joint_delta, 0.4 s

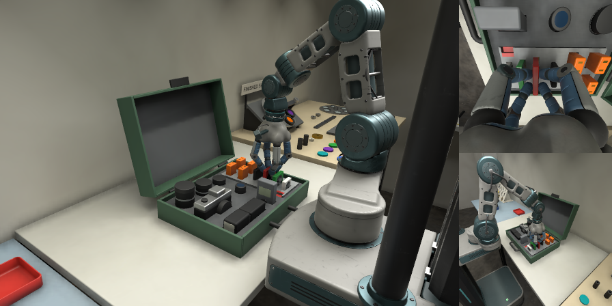R joints 79 -66 9 129 0 42 32, 375 -230 105, 0 0 -100, 71 -70 0, 21, tips 0 -20 157, 21 0 157, 0 20 157, -20 0 157. Torso joints 591. Base. Camera -92 680 563, 53 -76 -38, -81 -58 4

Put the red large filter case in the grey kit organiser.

R498502475492500533499506t500497500i502500500m500503500r497500500 B500500500
